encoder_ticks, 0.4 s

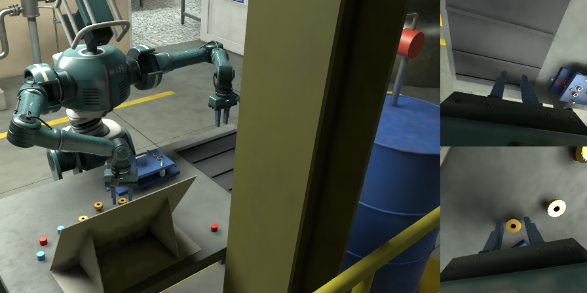R joints 92 31 -112 106 -94 70 -75, 417 -110 22, 0 -1 -100, -51 -86 1, 44. L joints 127 83 -121 118 -83 93 34, 358 382 168, -1 0 -100, -1 -100 0, 30. Torso joints 412. Base. Camera 1640 -743 1041, -65 57 -50, 63 77 6
3097,2404,774,3252,976,2843,1199,44,3492,2990,672,3392,1101,3109,2431,30,412,0,0,2048

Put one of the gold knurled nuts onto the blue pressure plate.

3097,2404,773,3252,976,2843,1193,24,3492,2990,672,3392,1101,3109,2431,30,412,0,0,2048
